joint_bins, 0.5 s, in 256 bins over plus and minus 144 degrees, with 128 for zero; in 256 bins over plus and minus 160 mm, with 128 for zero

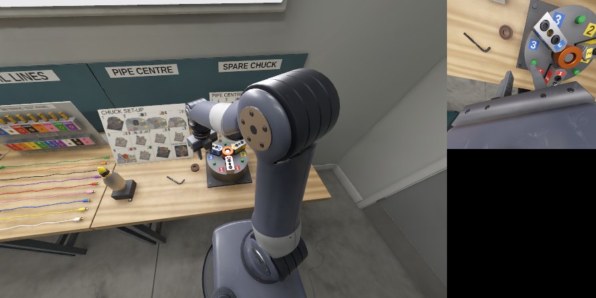R joints -28 24 91 0 65 -4, 424 192 184, 0 0 -100, 53 -85 0, 39. Torso joints 538. Base. Head -5 50. Camera 17 148 699, 64 -6 -77, -9 -100 0

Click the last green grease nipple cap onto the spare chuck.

137 125 121 128 138 119 163 128 128 128 128 128 128
